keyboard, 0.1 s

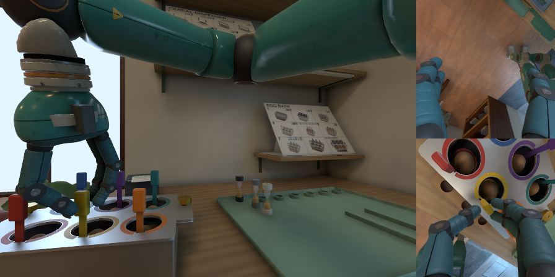R -175 85 242, -4 96 27, 47 -22 86, 14, tips 0 -16 145, 12 16 147, -12 15 146. L -429 -12 -330, 0 100 0, 70 0 72, 126, tips 0 75 145, 12 -74 147, -12 -74 147. Base. Head -46 0. Camera 230, 0 0 100, 100 0 0

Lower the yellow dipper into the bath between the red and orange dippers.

R> z6
